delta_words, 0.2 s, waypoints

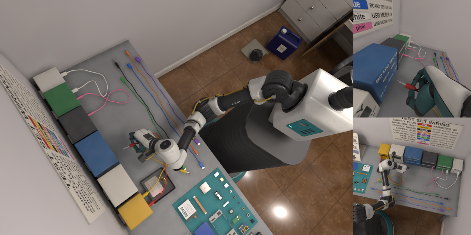R -9 998 176, -37 91 -20, -48 -1 88, 2, tips 18 35 106, 18 58 108, 7 45 62, -10 43 55, -22 42 51. Base. Camera 1118, 18 94 30, 98 -18 0

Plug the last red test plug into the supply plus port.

R right 31 down 5 near 44 ccw 9 close 2t501508497i502491496m500500500r500500500l500500500 B500500500
